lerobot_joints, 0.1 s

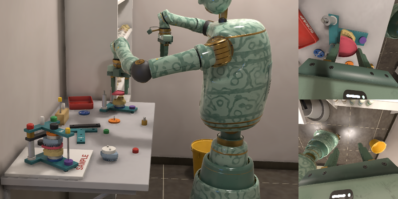R joints 98 73 -76 116 142 -127 60, 413 -355 1047, 0 1 -100, 48 -88 -1, 60. L joints 81 22 -69 87 119 -129 10, 524 105 950, -1 1 -100, -99 12 1, 54. Torso joints 307. Base. Camera -66 2020 1486, 22 -94 -28, -97 -24 3
{"right_j1.pos": 98.3, "right_j2.pos": 73.0, "right_j3.pos": -76.5, "right_j4.pos": 116.5, "right_j5.pos": 141.6, "right_j6.pos": -126.8, "right_j7.pos": 60.3, "right_grip.pos": 54, "left_j1.pos": 80.8, "left_j2.pos": 22.4, "left_j3.pos": -69.5, "left_j4.pos": 87.3, "left_j5.pos": 119.5, "left_j6.pos": -129.1, "left_j7.pos": 9.7, "left_grip.pos": 49, "t1.pos": 306.8, "forward.pos": 0.0, "left.pos": 0.0, "turn_left.pos": 0.0}

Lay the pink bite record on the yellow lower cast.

{"right_j1.pos": 98.3, "right_j2.pos": 73.1, "right_j3.pos": -76.5, "right_j4.pos": 116.5, "right_j5.pos": 141.6, "right_j6.pos": -126.8, "right_j7.pos": 60.3, "right_grip.pos": 54, "left_j1.pos": 81.4, "left_j2.pos": 20.5, "left_j3.pos": -69.9, "left_j4.pos": 85.5, "left_j5.pos": 118.6, "left_j6.pos": -128.0, "left_j7.pos": 12.1, "left_grip.pos": 47, "t1.pos": 306.7, "forward.pos": 0.0, "left.pos": 0.1, "turn_left.pos": 0.0}
